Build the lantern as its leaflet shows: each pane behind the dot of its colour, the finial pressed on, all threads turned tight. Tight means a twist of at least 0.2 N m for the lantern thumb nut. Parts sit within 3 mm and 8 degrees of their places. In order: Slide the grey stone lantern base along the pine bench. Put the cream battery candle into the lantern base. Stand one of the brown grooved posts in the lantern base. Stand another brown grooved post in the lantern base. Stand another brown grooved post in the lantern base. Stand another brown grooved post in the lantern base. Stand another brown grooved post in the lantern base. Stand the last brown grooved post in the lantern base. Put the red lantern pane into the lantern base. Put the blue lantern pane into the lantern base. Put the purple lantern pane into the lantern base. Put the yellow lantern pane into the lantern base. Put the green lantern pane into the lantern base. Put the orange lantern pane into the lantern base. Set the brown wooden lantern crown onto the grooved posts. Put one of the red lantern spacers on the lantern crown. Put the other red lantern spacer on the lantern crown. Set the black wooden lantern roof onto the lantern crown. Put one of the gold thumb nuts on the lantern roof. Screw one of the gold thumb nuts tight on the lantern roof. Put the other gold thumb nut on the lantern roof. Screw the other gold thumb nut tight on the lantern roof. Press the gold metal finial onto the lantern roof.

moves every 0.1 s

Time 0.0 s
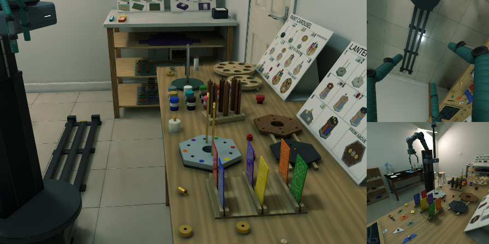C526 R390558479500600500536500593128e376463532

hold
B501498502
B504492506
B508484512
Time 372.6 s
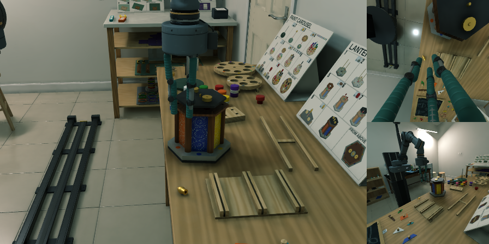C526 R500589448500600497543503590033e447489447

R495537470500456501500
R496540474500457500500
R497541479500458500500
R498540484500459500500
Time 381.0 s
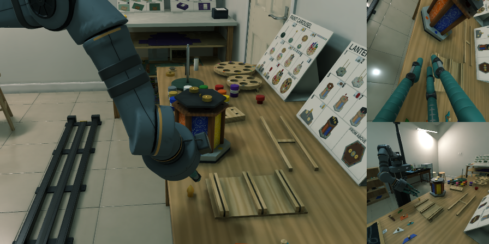C526 R505616427519573566528432567028e457516394

R503502506477498511500
R503504505478498511500
R503505503478499510500
R502505502478499509500
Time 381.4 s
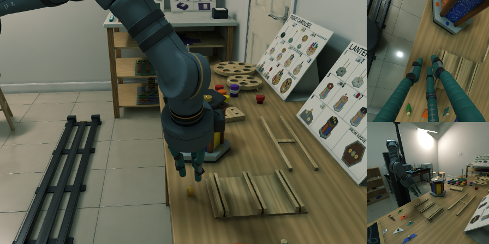C526 R505617429505592538535463586028e460509411

R501505501480499508500
R500504500483499507500
R500504499486499505500
R500505499490500503500
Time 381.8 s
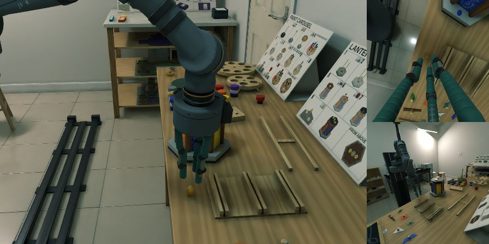C526 R506619429495599513536490593028e462511423

R500507500495500502500
R499507501
hold
hold
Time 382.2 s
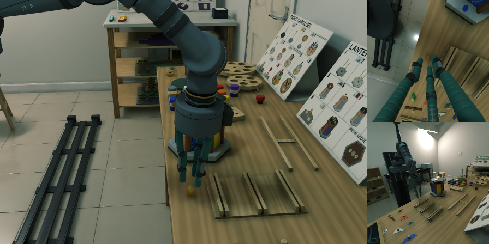C526 R506621429493599509536494593028e463513426

hold
R500505500
R500511501
R499514501
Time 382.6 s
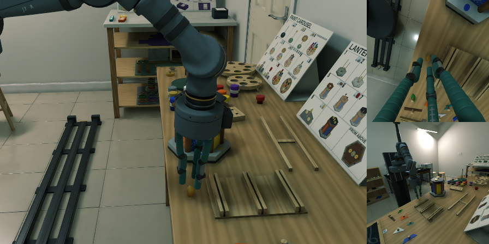C526 R505624429493599509536494593028e464515426

R499514501
R500511501499500499500
R499508501
hold
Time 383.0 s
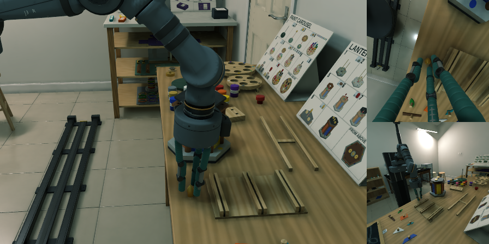C526 R505628430493599508536495593028e464518426

hold
hold
R500500499500500500472
R501499500
